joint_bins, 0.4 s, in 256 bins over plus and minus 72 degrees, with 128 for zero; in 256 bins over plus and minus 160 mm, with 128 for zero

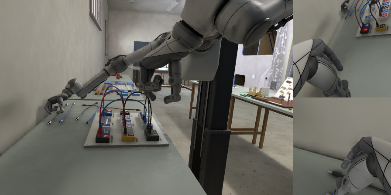R joints 57 41 -92 48 -6 23 136, 776 -192 53, -9 62 -78, 99 12 -1, 12, tips 16 30 122, 18 71 124, 7 47 80, -11 43 72. L joints 89 136 -120 112 -41 50 99, 315 535 303, 0 0 -100, -70 71 0, 12, tips 16 -31 122, 18 -71 123, 6 -47 80, -11 -44 71. Torso joints 862. Base. Camera 419 973 400, -16 -97 -20, -99 15 5

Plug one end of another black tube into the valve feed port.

126 119 129 114 132 127 126 31 128 128 128 128 128 128 128 128 128 128 128 128 128 128 128 128 128 128 128 30 128 128 128 128 128 128 128 128 128 128 128 128 128 128 128 128
